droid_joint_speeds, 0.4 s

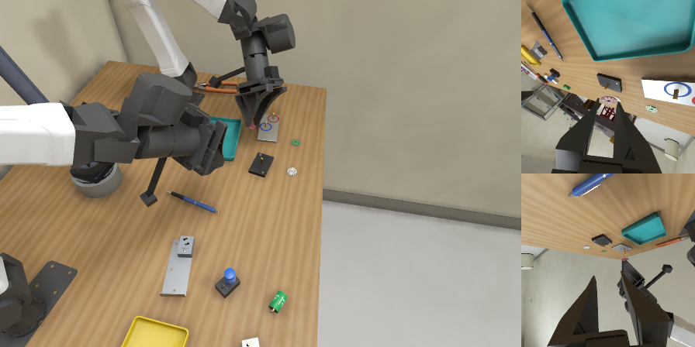R joints 54 -6 122 10 79 -8, 278 48 136, 32 75 -58, -93 38 -1, 41. L joints -7 -18 134 41 53 -17, 300 235 87, 38 -56 -73, 41 81 -41, 29. Camera 479 -326 597, -16 62 -77, 95 30 4

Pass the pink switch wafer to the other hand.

[0.00, 0.00, 0.00, 0.00, 0.00, 0.00, 0.45, 0.21, 0.05, 0.07, -0.19, -0.41, 0.65, 0.64]
